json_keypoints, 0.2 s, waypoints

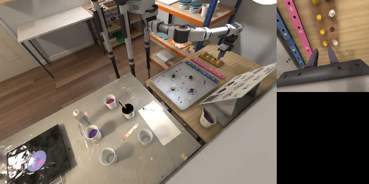R 832 68 95, -1 1 -100, 42 91 1, 31. Base. Camera 750 -942 774, -37 48 -79, 85 51 -9
{"arm": {"points": [832.9, 66.5, 215.3, 821.3, 44.8, 95.1, 842.4, 90.6, 95.4]}, "base": [0.0, 0.0, 0.000]}

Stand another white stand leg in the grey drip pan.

{"arm": {"points": [851.5, 101.6, 212.2, 839.9, 79.9, 92.0, 861.0, 125.7, 92.3]}, "base": [-0.1, -0.2, 0.000]}
